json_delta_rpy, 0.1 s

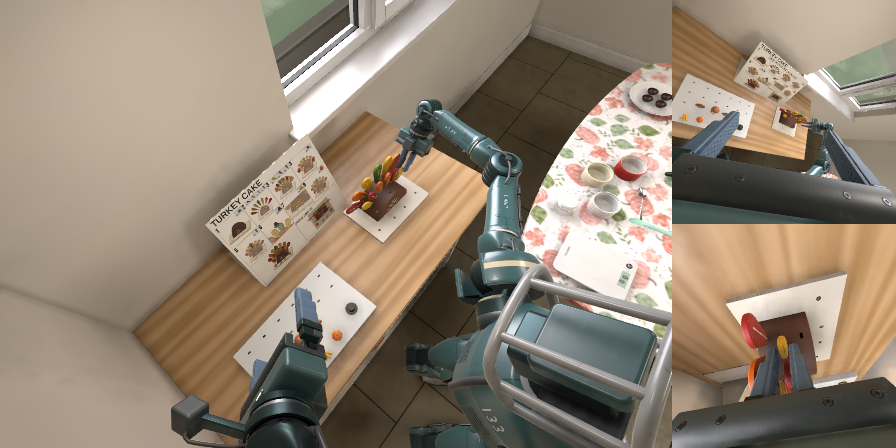R 215 -701 108, 33 37 -87, -75 66 -1, 15. L 449 -24 651, 22 -74 -63, -51 -64 57, 110. Base. Camera 338 65 1114, 9 -47 -88, -100 -4 -8

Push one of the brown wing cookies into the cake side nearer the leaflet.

{"right": {"position": {"x": -1.3, "y": 6.8, "z": 12.3}, "rotation": {"roll": -0.2, "pitch": 0.1, "yaw": 0.0}}}
